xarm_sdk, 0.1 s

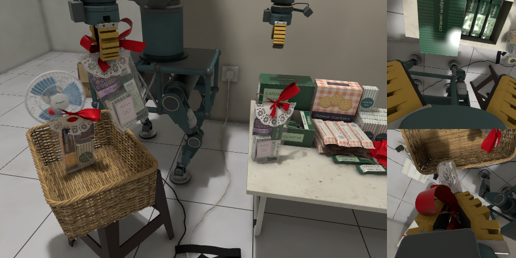R 69 -555 376, 0 0 -100, -68 73 0, 0. L 457 -86 302, 0 0 -100, 0 -100 0, 87. Camera 364 -1123 555, -16 85 -51, 98 19 1
right.set_servo_cartesian([69.2, -555.3, 375.6, -179.9, -0.1, -136.8])
right.set_gripper_position(0)
left.set_servo_cartesian([457.0, -86.1, 302.3, 180.0, 0.0, 0.0])
left.set_gripper_position(848)

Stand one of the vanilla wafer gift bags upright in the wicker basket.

right.set_servo_cartesian([27.7, -575.2, 366.1, -179.9, -0.1, -135.7])
left.set_servo_cartesian([457.0, -86.2, 302.2, 180.0, 0.0, 0.0])
